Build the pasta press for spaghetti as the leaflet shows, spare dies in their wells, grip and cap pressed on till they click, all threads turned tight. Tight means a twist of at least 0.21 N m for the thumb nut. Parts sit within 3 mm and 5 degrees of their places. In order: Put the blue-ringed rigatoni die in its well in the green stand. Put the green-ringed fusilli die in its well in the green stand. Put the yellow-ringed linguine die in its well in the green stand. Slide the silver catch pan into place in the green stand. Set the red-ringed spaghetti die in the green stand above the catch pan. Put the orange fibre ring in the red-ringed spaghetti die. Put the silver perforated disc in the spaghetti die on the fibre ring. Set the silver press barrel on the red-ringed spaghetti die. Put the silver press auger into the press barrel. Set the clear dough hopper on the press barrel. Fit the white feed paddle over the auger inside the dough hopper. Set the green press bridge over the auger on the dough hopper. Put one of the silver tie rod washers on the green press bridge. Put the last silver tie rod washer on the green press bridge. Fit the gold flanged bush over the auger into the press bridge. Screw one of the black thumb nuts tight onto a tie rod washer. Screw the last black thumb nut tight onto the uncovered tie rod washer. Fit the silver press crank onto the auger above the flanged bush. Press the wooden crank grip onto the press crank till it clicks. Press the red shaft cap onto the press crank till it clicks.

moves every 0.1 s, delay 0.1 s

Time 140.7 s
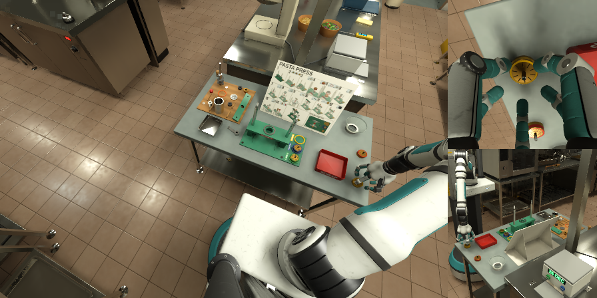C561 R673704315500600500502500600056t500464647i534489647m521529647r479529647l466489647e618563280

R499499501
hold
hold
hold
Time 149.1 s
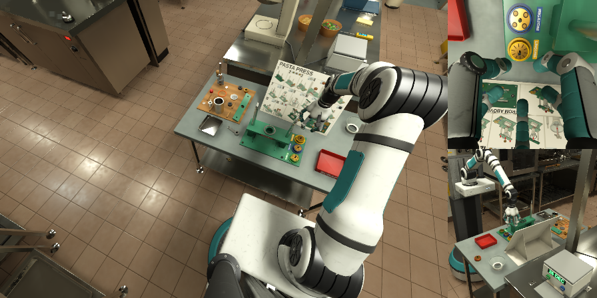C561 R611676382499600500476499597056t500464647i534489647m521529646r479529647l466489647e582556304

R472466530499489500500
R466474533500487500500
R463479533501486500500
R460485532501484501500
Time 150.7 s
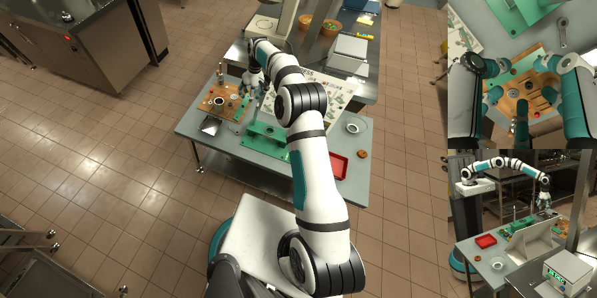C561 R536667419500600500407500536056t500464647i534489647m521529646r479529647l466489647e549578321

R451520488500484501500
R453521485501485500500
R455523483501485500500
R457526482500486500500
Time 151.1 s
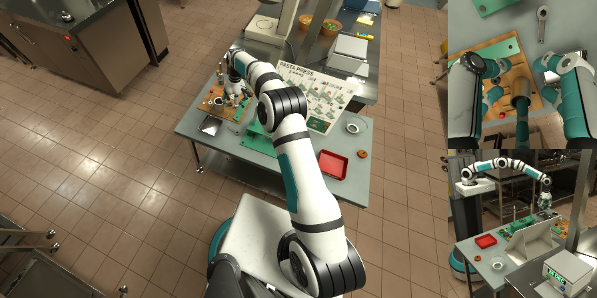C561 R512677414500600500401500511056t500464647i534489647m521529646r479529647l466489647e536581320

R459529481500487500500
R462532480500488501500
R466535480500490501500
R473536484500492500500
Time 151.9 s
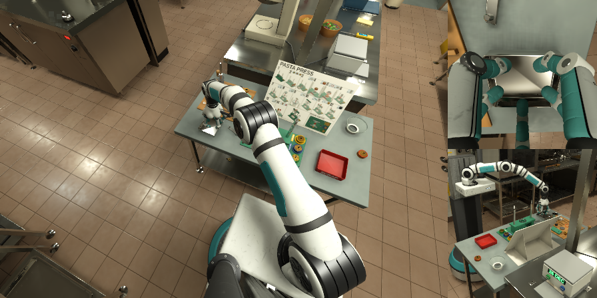C561 R490704403500600500401500487056t500464647i534489647m521529646r479529647l466489647e525592319

R500502499
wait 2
Rt500503501i498501500m502503500r501498500l498499499
Rm503505501l495498501
Rt500503501m503505501
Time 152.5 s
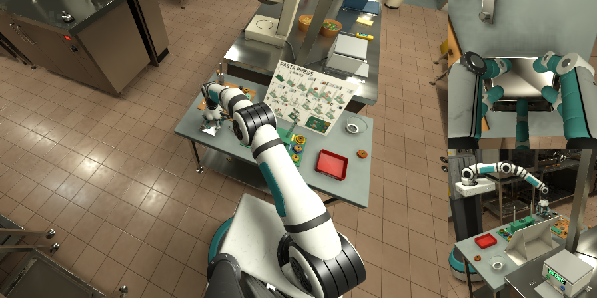C561 R490706403500600500401500486056t500465647i534489647m522530646r479529647l466489647e524595320

Rt500503501i498501501m503505501r501498501l495498501
Rt500503501i498501501m504505501r501498501l494498501
Rt500503501m504505501r502498501l494498501
Rt500503501i498501501m504505501l494498501
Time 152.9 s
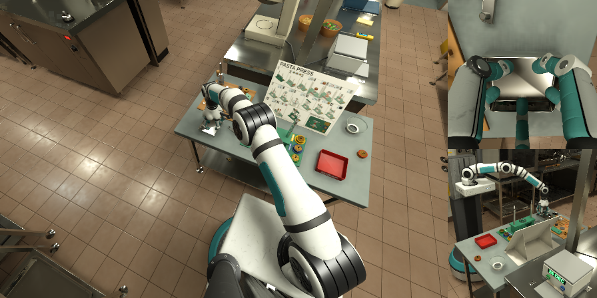C561 R490706403500600500401500486056t500469649i531490648m526536648r481526648l459486648e524595320

Rt500504501i498501501m504505501r502498501l494498501
Rt500505500i498501501m504505501l494498501
Rt500507498i498500500m504505500r501498500l494498500
Rt500508497i498500500m504505500r501498500l494498500
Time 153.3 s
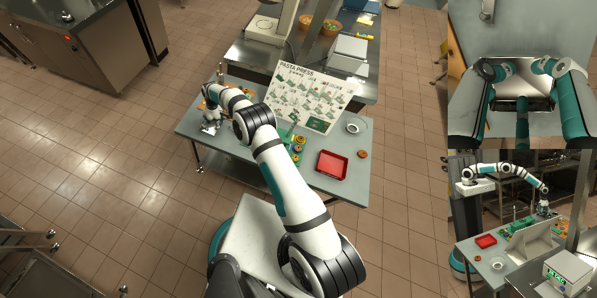C561 R490706403500600500401500486056t500474650i530491649m531542649r482524649l452484649e524595320

Rt500507498i498500500m504505500r501498500l494498500
R501500499t500506498i494502500m508511499r503495500l487496499
R502505499500498500500i494502500m508511499r504495500l487496499
R503510499500496500500t500502500i493502500m508511499r504495500l487496499
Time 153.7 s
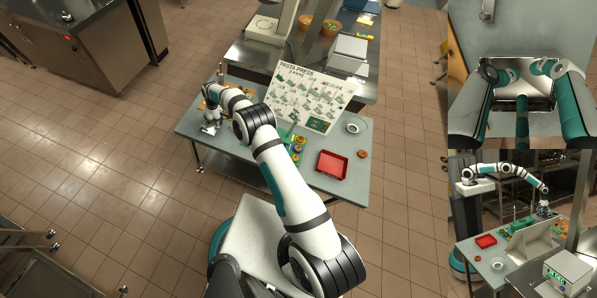C561 R490706403500600500401500486054t500482647i527491649m535548649r484522649l445482649e524595320

R502513500i492503498m507510498r505494499l487496498
R501512499i492503498m507510498r505493498l487496497
R501508498m507511497l488496497
Ri495501499m503504499l496499499
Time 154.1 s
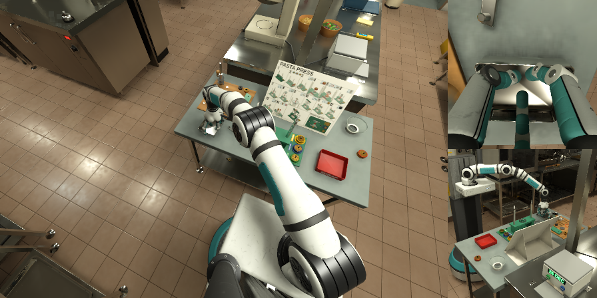C561 R491712403500600499401500483058t500484647i516495647m546563647r490514648l426476647e524599321

Ri496500499m499499500l501500500
Ri497499499m497496501l503501501
Ri500499500m495493501l508503501
Ri502500500m492489502l513504502
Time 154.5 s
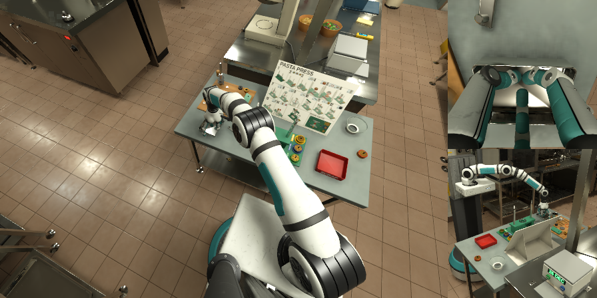C561 R491712403501600500401500483058t500484647i513495646m547565646r491512647l425475646e524599321

Ri503500501m492489502r501499500l513504502
Rm492489501l513504501
Rm492489501l513505501
Rm491489501
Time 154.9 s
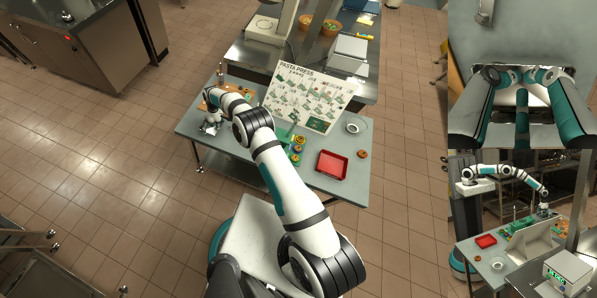C561 R491712403500600500401500483051t500484647i515495646m542557647r492512647l434477648e524599321

Rm491490501
Rm490491501
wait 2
R501489499
R501479497
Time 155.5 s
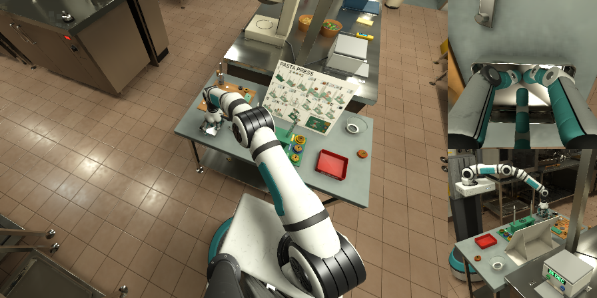C561 R491711403501600500401500483051t500484647i515495647m542555648r492511647l435477648e524598320

R504469489501505501500
R507466479500510501500
R511467472500514500500
R514473468500516500500
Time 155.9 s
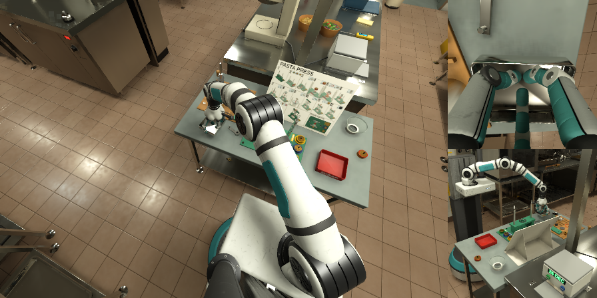C561 R493698396500600500400500496050t500484647i515495647m542555648r492511647l435477648e526580316

R517478467499518500500
R518482468499518500500
R519486469499518500500
R520488470499518500500
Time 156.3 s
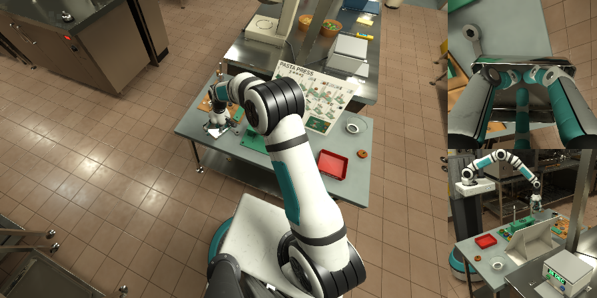C561 R499691384500600500402500519050t500484647i515495647m542555648r492511647l435477648e529567310

R521489472500518500500
R522490474500518499500
R523492475499518499500
R524493476499518500500
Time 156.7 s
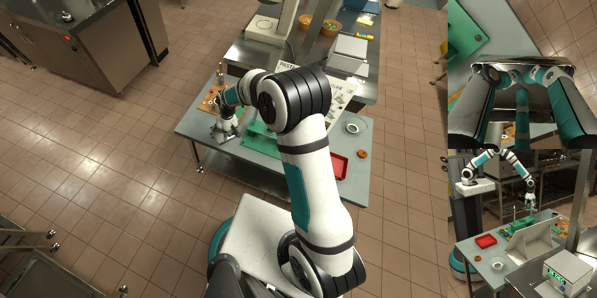C561 R509687372500600500412500548050t500484647i515495647m542555648r492511647l435477648e534553302

R526495478500518500500
R527496479500518500500
R528497481500518500500
R529499482500518500500
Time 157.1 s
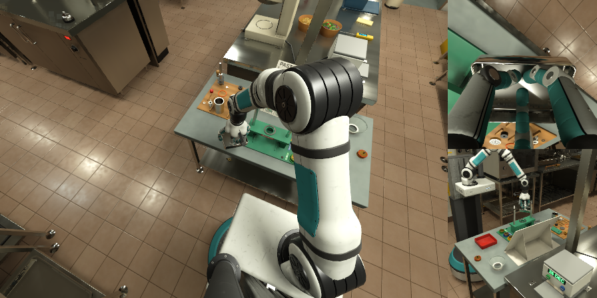C561 R520686363500600500428500570050t500484647i515495647m542555648r492511647l435477648e540547298

R530501483499518500500
R531503485499518500500
R533505486500517500500
R534508487500517499500
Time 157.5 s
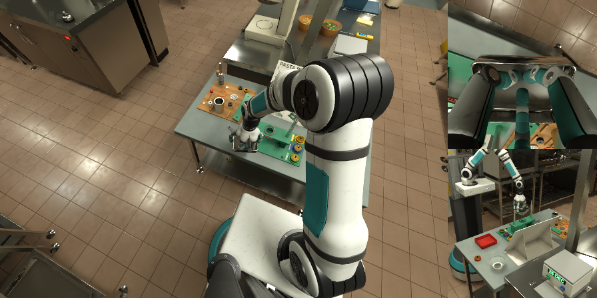C561 R532687357499600499447500585050t500484647i515495647m542555648r492511647l435477648e544544296

R535513489500518499500
R535519491500518500500
R530525493500514500500
R523527495500510499500
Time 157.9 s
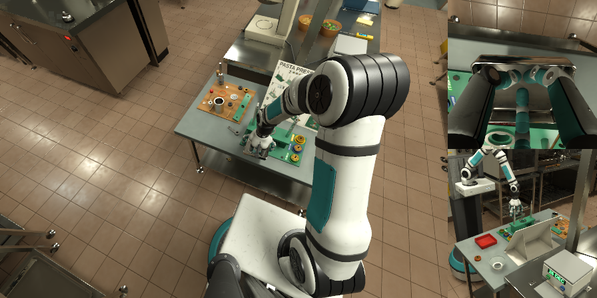C561 R546694353499600499470500596050t500484647i515495647m542555648r492511647l435477648e551545298

R513523496500506499500
R505517498500503500500
R502509499
R501504499
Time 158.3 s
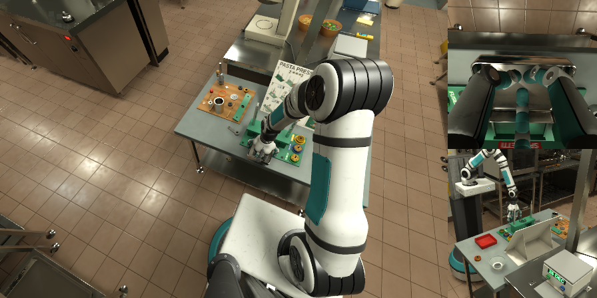C561 R551704352499600499478501598050t500484647i515495647m542555648r492511647l435477648e554551304

R501500499
R500499499501500500500
hold
hold
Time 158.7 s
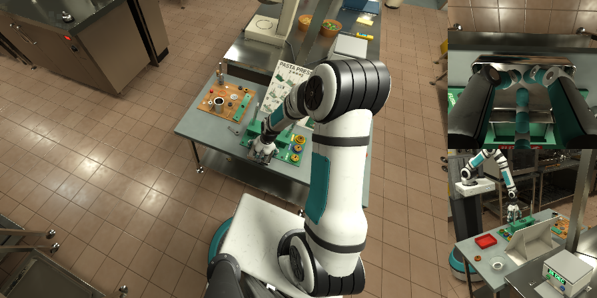C561 R551705352499600499478501598050t500484647i515495647m542555648r492511647l435477648e554552305

R502505501
R504511503500499500500
R505510505
R505504507
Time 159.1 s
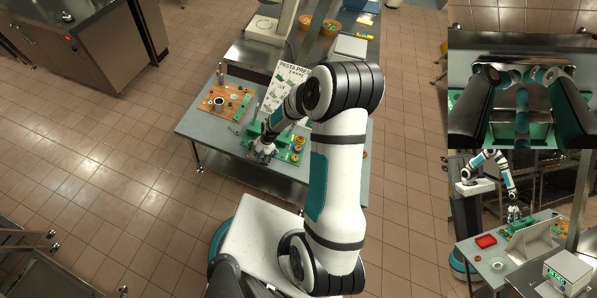C561 R552708353500600499477501597050t500484647i515495647m542555648r492511647l435477648e554554307

R505500510
R506499511
R506499512
R506500511
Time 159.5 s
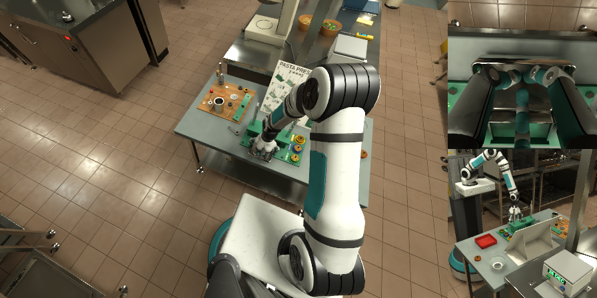C561 R554709358499600499477501597050t500484647i515495647m542555648r492511647l435477648e555556309

R504499507
hold
hold
hold
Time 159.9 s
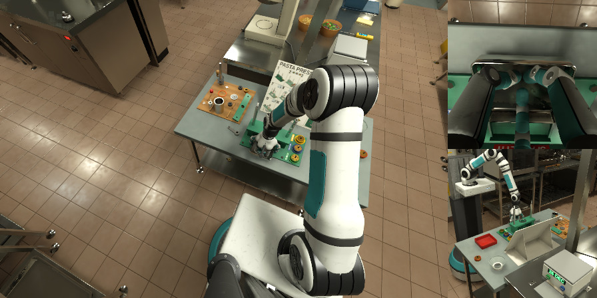C561 R555709361500600499477501597050t500484647i515495647m542555648r492511647l435477648e556558310

Rm504505500l494498500
Rm504506500l493498500
Rm505507499l491497499
Rm505507499l492498499
Rm502504499l495500499
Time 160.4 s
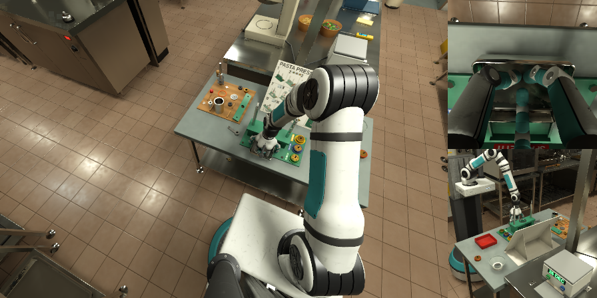C561 R555709361500600499477501597055t500484647i515495647m547561648r492511647l427474648e556558310

hold
Rm499500500l500501500
Rm499500500l500501500
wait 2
R499490497501502500500
R497481493501504500500
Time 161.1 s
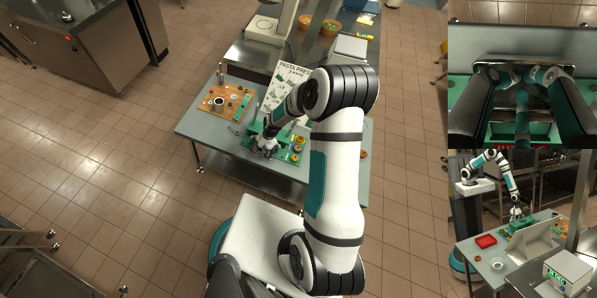C561 R555709360500600499478501597057t500484647i515495647m547564647r492511647l424475647e556557309

R492483481
R487491469
R483498461
R482501458
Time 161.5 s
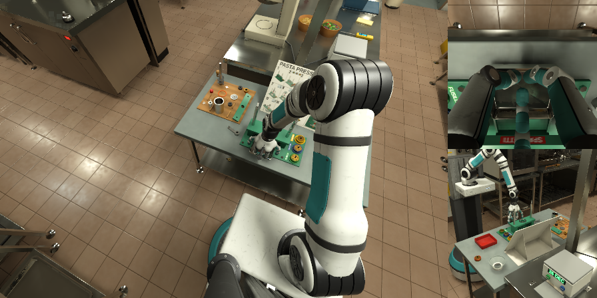C561 R551703352500600500481500598057t500484647i515495647m547564647r492511647l424475647e553550303

R484506462
R487510469
R490512476
R493511482
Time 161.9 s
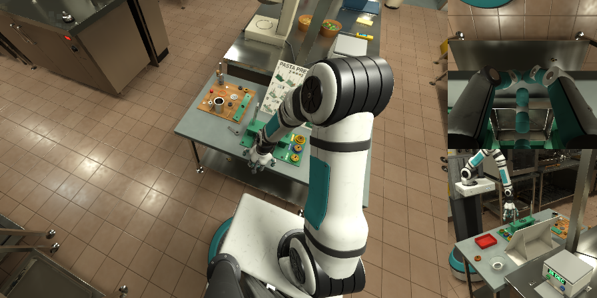C561 R545706338500600500481500598057t500484647i515495647m547564647r492511647l424475647e549548302

R496507489
hold
hold
hold
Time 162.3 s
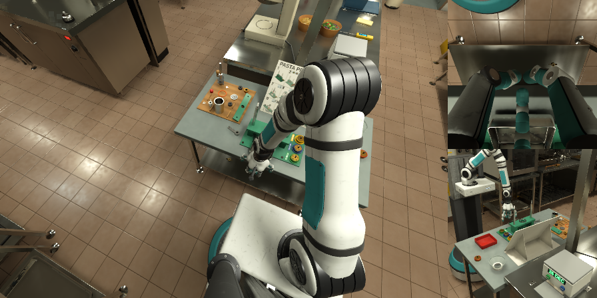C561 R542709334500600500481500598057t500484647i515495647m547564647r492511647l424475647e547550303

Rr496505500
hold
hold
Rr496506501
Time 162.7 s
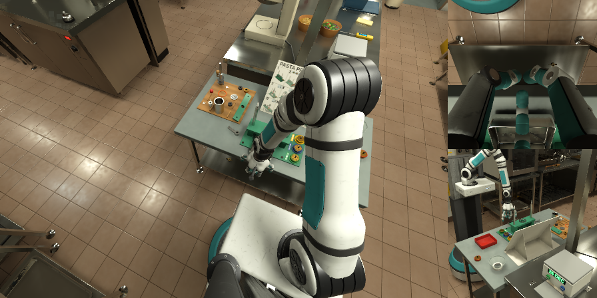C561 R542709334500600500481500598060t500484647i515495647m547564647r489515647l424475647e547550302

Rr495507502
Rr495507502
Rr495507502
Rr495507501
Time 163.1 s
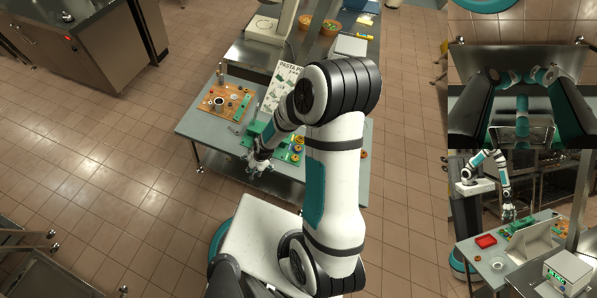C561 R542709334500600500481500598067t500484647i515495647m547564647r483523649l424475647e547550302

Rr495507501
Rr495507501
Rr495507501
Rr495507500
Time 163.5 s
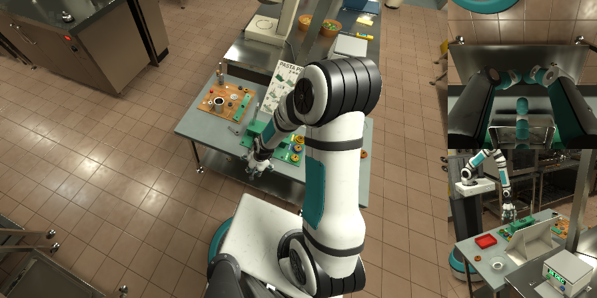C561 R542709334500600500481500598072t500484647i515495647m547564647r478530650l424475647e547550302

Rr495507500
R502499501r495507500
R503499504r494508500
R503499506r494508500
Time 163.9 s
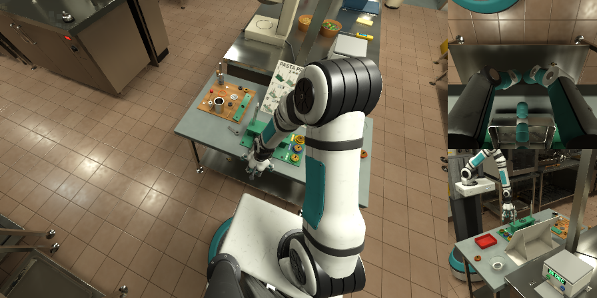C561 R543709334500600500481500598079t500484647i515495647m547564647r473538650l424475647e548550303

R504500507r494508499
R506500511r495507499
R508499515r495507499
R509499518r494508499
